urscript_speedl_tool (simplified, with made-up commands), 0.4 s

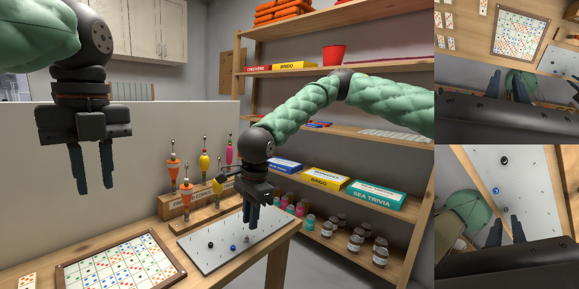R 96 328 476, 0 100 0, -42 0 91, 19. L -189 144 300, 0 100 0, 77 0 63, 24. Camera 401, 1 25 97, 100 -3 0

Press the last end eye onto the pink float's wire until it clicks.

right: speedl(in_tool([0.001, -0.001, 0.010, 0.00, 0.00, 0.00]), a=5)
right: rq_move(211)
left: speedl(in_tool([0.000, 0.000, 0.000, 0.00, 0.00, 0.00]), a=5)
left: rq_move(199)
